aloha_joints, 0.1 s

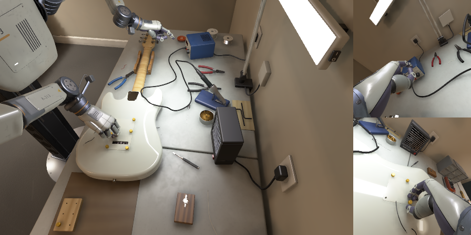R joints 99 26 -126 132 39 -78 124, 422 -83 80, 0 0 -100, 100 -6 0, 17, tips 14 31 124, 24 63 125, 6 63 125, -10 40 63, -22 39 58. L joints 42 99 -73 135 5 -63 106, 430 465 138, 32 19 -93, -79 -48 -37, 0, tips 33 -78 94, 29 -110 121, 5 -40 64, -10 -37 59, -22 -37 54. Torso joints 640. Base. Camera 791 -405 716, -19 58 -79, 95 31 0
[0.728, 1.721, -1.282, 2.357, 0.079, -1.105, 1.854, 0.00, 0.033, -0.078, 0.094, 0.029, -0.110, 0.121, 0.005, -0.040, 0.064, -0.010, -0.037, 0.059, -0.022, -0.037, 0.054, 1.729, 0.457, -2.207, 2.299, 0.672, -1.364, 2.158, 0.18, 0.014, 0.031, 0.124, 0.024, 0.063, 0.125, 0.006, 0.063, 0.125, -0.010, 0.040, 0.063, -0.022, 0.039, 0.058, 0.640, 0.000, 0.000, 0.000]

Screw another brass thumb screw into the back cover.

[0.729, 1.720, -1.281, 2.357, 0.080, -1.107, 1.852, 0.00, 0.033, -0.078, 0.095, 0.029, -0.111, 0.121, 0.005, -0.040, 0.064, -0.010, -0.037, 0.059, -0.022, -0.037, 0.054, 1.761, 0.666, -2.257, 2.305, 0.521, -0.925, 1.598, 0.18, 0.014, 0.030, 0.124, 0.024, 0.063, 0.125, 0.006, 0.063, 0.125, -0.010, 0.040, 0.064, -0.021, 0.039, 0.060, 0.640, 0.000, 0.000, 0.000]
